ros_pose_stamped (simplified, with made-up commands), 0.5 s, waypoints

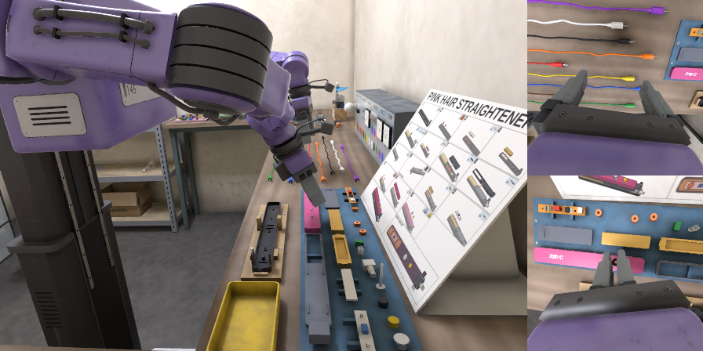R 458 31 60, 42 11 -90, 25 -97 -1, 13. L 456 386 121, 16 -2 -99, -15 -99 0, 94. Base. Camera 423 -661 348, -10 94 -32, 99 9 -7
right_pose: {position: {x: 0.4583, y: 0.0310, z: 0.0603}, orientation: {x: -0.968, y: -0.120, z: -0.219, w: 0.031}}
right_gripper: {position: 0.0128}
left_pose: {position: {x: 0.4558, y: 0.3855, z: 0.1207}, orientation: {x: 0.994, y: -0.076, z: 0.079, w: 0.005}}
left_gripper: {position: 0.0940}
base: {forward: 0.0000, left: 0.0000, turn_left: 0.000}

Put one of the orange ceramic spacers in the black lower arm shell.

right_pose: {position: {x: 0.3614, y: 0.0239, z: 0.0480}, orientation: {x: -0.976, y: 0.005, z: -0.220, w: 0.001}}
right_gripper: {position: 0.0005}
left_pose: {position: {x: 0.4558, y: 0.3856, z: 0.1207}, orientation: {x: 0.994, y: -0.076, z: 0.080, w: 0.004}}
